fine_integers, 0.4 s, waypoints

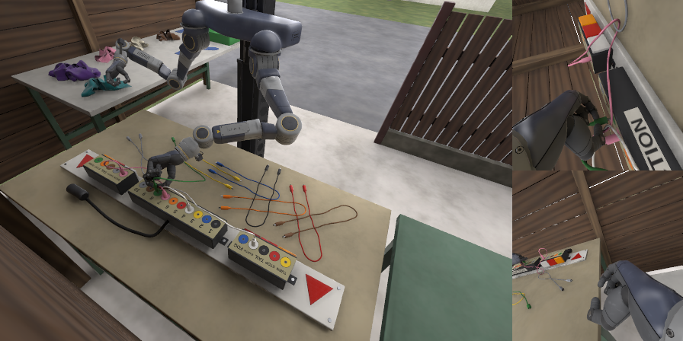R 400 -429 921, 7 82 -57, 100 -9 0, 11, tips 18 28 107, 18 66 108, 6 44 74, -9 40 66, -21 39 59. L 664 245 882, 78 46 -43, -52 85 -4, 1, tips 17 -35 106, 19 -57 108, 7 -45 63, -10 -43 56, -22 -42 51. Base. Camera 861 804 1482, -57 -43 -70, -65 76 6
39956,-42941,92136,-17258,-15777,-9015,1123,1781,2830,10667,1765,6551,10753,643,4355,7438,-948,3993,6580,-2145,3945,5944,66418,24504,88217,-5791,19470,3090,123,1672,-3461,10604,1905,-5693,10792,662,-4477,6276,-995,-4311,5601,-2175,-4182,5083,0,0,0

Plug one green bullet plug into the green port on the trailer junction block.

39971,-42946,92129,-17256,-15773,-9016,1165,1770,2775,10657,1768,6568,10755,568,4340,7405,-951,3985,6577,-2124,3941,5909,66464,24525,87447,-5842,19478,3004,56,1850,-4109,10342,1964,-5128,10499,663,-4451,6286,-1013,-4267,5568,-2128,-4162,5106,-1,20,0
